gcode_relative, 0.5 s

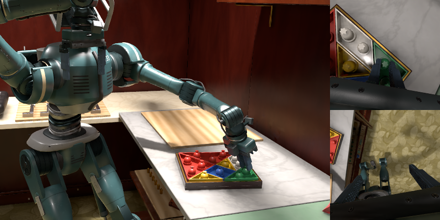R 355 -217 399, 0 0 -100, 0 -100 0, 110. L 626 258 55, 10 41 -91, 97 -23 0, 20. Base. Camera 1242 -884 600, -63 73 -27, 75 66 3

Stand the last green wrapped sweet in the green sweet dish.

T2 G91 G1 X-0.2 Y-0.1 Z26.2 A0.0 B0.0 C0.0 S59.5
